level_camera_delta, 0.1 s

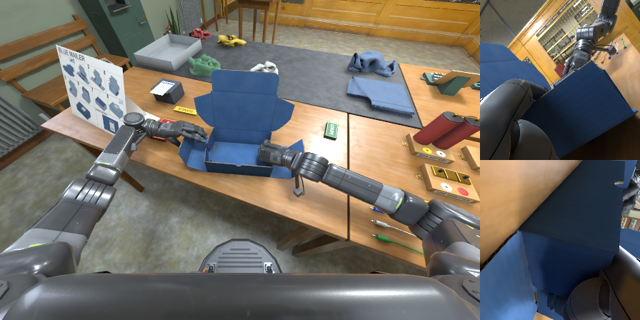R 114 515 402, 6 57 82, -100 3 5, 0, tips 15 38 124, 20 51 126, 5 50 124, -12 48 121, -27 48 109. L -183 492 415, 67 74 -7, -74 67 7, 96, tips 15 12 123, 20 -104 125, 4 -107 125, -13 -106 122, -28 -103 103. Base. Head 0 53. Camera 548, 0 82 57, 100 0 0

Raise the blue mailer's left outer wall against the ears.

R501503500501500501500t505528487i500483492m499495497r500497498l500499500 L501503500500500500500t500500500i500498500r500500500l500499499 B500500500 E501499
